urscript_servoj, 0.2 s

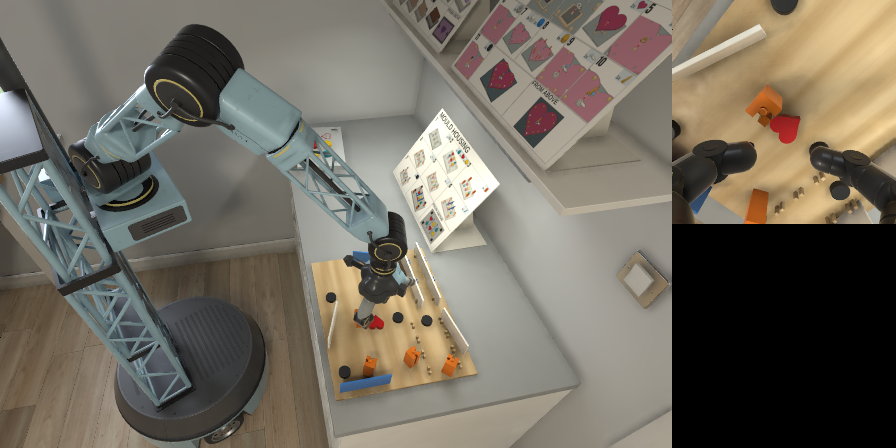R joints 69 47 20 97 -23 39 -55, 464 -575 81, 0 0 -100, 95 30 0, 47, tips 0 -36 158, 30 124 157, 0 34 160, -30 124 157. Torso joints 598. Camera 50 -967 966, 41 57 -71, 82 -57 1
servoj([1.2052, 0.8259, 0.3450, 1.6919, -0.3996, 0.6884, -0.9582])
rq_move(177)
set_thumb([0.000, -0.036, 0.158])
set_index([0.030, 0.124, 0.157])
set_middle([0.000, 0.034, 0.160])
set_ring([-0.030, 0.124, 0.157])
set_torso([0.598])

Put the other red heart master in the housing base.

servoj([1.1949, 0.8526, 0.3320, 1.6905, -0.4083, 0.6623, -0.9501])
set_thumb([0.000, -0.037, 0.158])
set_index([0.030, 0.124, 0.158])
set_ring([-0.030, 0.124, 0.158])
